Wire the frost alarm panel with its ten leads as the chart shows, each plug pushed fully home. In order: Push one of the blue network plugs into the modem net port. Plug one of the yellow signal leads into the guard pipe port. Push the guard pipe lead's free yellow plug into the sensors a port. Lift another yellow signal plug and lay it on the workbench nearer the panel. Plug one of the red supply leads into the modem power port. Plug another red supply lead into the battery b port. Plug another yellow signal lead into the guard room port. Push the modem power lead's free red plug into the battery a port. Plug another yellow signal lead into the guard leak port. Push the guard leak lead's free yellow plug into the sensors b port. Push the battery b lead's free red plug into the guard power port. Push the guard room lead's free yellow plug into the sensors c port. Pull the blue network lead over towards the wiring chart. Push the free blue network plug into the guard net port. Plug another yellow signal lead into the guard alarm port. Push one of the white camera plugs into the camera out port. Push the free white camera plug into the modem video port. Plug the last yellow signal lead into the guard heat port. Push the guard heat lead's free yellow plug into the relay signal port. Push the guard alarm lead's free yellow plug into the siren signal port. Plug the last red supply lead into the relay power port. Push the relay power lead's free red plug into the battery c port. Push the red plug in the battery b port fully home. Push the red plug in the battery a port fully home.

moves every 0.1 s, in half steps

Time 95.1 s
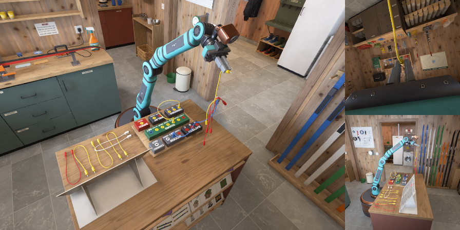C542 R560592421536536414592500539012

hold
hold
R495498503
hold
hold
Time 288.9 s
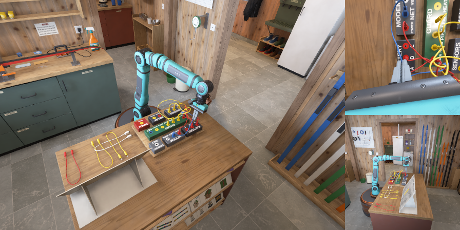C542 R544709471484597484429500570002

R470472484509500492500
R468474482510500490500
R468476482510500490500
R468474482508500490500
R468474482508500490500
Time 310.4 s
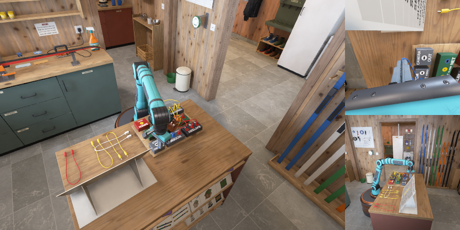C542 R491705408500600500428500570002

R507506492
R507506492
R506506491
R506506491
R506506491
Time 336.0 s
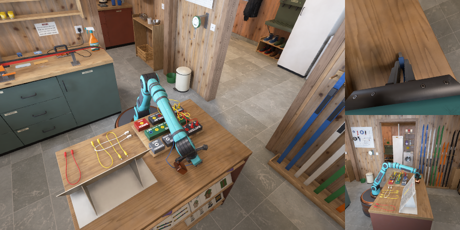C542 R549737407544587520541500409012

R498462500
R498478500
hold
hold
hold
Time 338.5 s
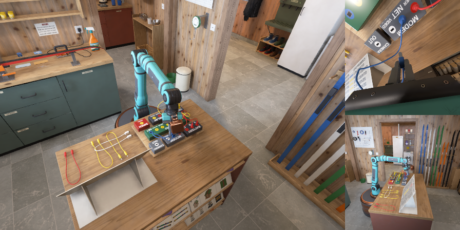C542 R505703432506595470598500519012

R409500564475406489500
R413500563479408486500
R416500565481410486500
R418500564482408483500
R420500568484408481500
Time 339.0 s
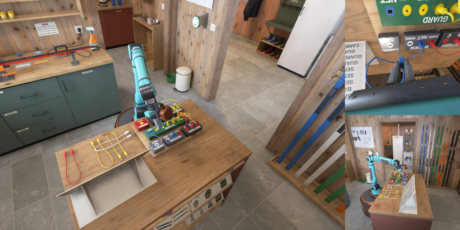C542 R487703445535589470566500575012

R426504565486406474500
R435506561489406470500
R449512550493406465500
R464518540495408458500
R480524529501410455500
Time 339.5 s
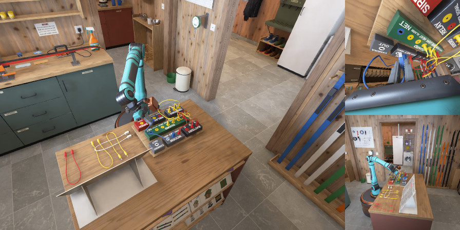C542 R475705455563578492513500599012

R490528522508412449500
R497534515512420452500
R499540513516430458500
R498542511516444468500
R498544511514458479500
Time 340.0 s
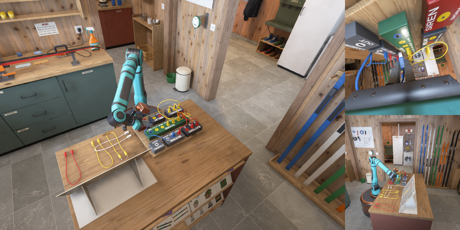C542 R473712459577553535458501591012

R499538506510472488500
R501528504
R500518502504492497500
R501510504
hold
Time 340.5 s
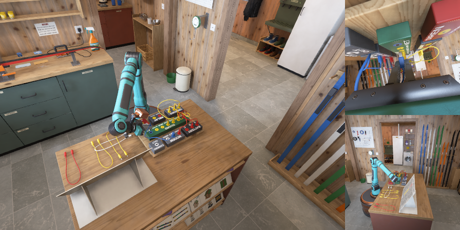C542 R473718460574545550444500583012

hold
R500500502
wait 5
R502498502
hold
hold
hold
R502498502
R502502500
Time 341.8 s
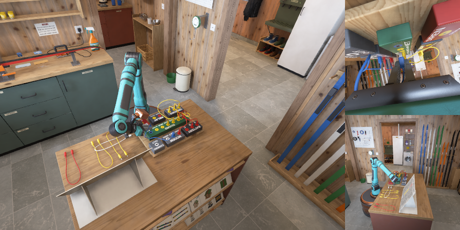C542 R473719460574545550444500583012

R504506497500502498500
R502510498
R502512500
R500512500
R500512502
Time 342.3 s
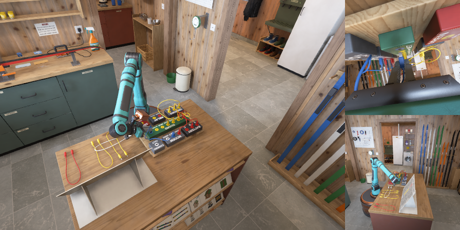C542 R473721459575544550445500583012

R500512502
R500512502
R500512502
R500512502
R500514502
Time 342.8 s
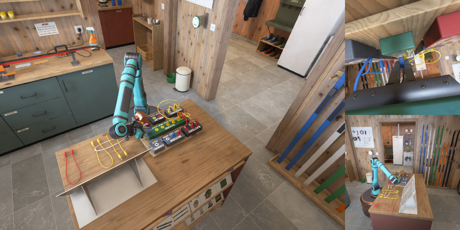C542 R473724459575544550445500583012

R502516502
R502516502
R502516502
R502518502
R504520501
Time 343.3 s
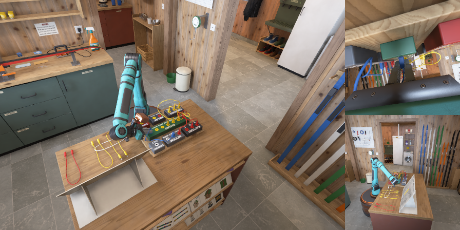C542 R473726459575543550445500583012

R502518502
R502498502500500500500
R502498502498500502500
R502498502498500502500
hold
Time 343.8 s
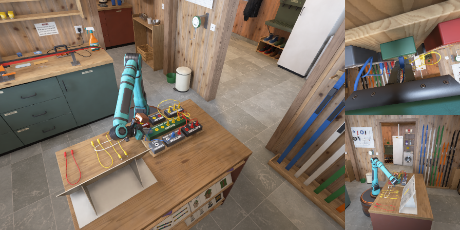C542 R473726459575544550444500583012

hold
hold
R504496501
hold
R504494501
R502494502498500500500
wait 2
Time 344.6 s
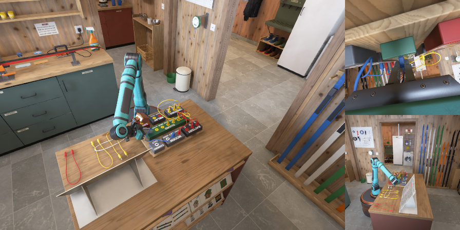C542 R473726459574545550444500583012

hold
hold
R502494502500500498512
hold
hold
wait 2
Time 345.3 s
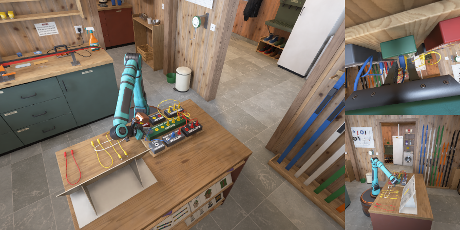C542 R473726459574544550444500583024

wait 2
R498494500
R493490497
R486480493
R481468490
R477448487498502502500
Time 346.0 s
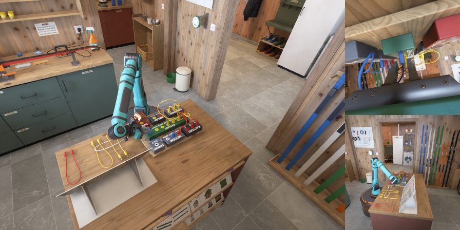C542 R471723457575544550444500583024

R477426487497506505500
R481402490492510512500
R486382493488516519506
R491364498484524530500
R494354499482532539500
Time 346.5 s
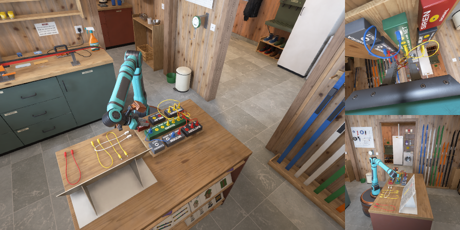C542 R467702455573556539453499588030

R488356502479540545500
R478370501478544552500
R454402497481550555500
R431436492485554556500
R399480488490558557500
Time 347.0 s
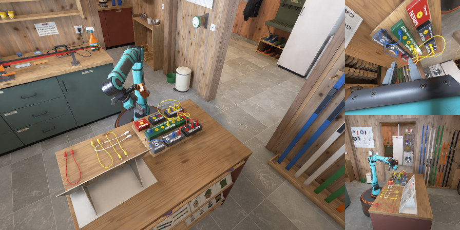C542 R459680454554584509484499599030

R374516486496560558500
R352548484500564559500
R339566485507566560500
R335574486512566559500
R338580487516566558500
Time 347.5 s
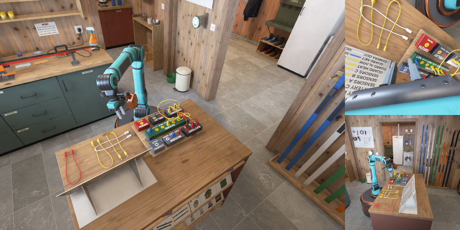C542 R429690451517598496530499595030

R344590488522566557500
R351598493528566555500
R361606492533568552500
R372614492539566547500
R388614493539562541500
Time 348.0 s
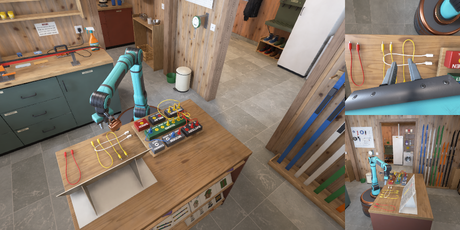C542 R401710448484597517571499571030

R403612496538556535500
R424598500532544528500
R445582501526534519500
R466558503519522510500
R482536502
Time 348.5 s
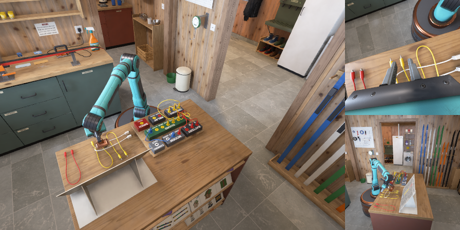C542 R388727447478589540587499549030

R494520501505504503500
hold
R500504502
hold
hold
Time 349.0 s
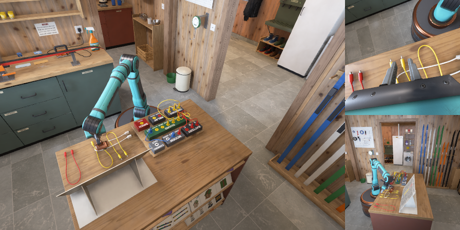C542 R386730447478588542588499548030

hold
hold
R502510502
R500522500500498500500
R500542498500496502500
R500554498500494502500
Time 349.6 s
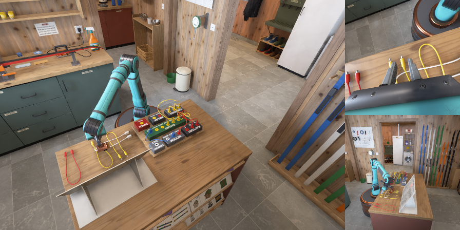C542 R386735447477588542587499549030

R500556500
R500546500
R500530502
hold
hold
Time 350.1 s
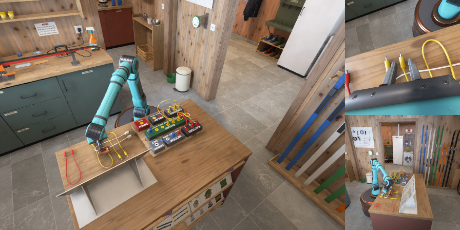C542 R386743447476587542586500550030

hold
R502498502500498500470
hold
hold
R500498502
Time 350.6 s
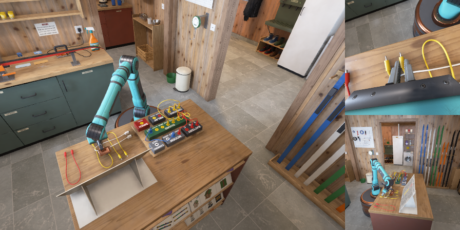C542 R386743447475587542586500551011

R500496502
R500488502
R500476502
R500456502
R500442502
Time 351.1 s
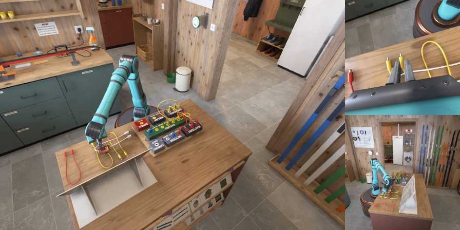C542 R386739446475587542586500551012

R502440502
R503452504
R503470504
hold
R500494502
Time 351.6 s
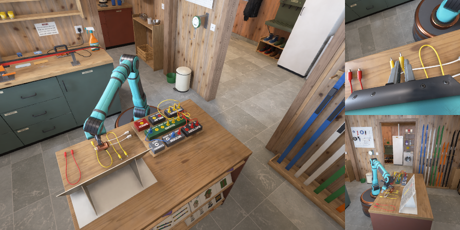C542 R386732447475587542586500551012

hold
hold
R500490502
R501480504498502498500
R496468511493504495500
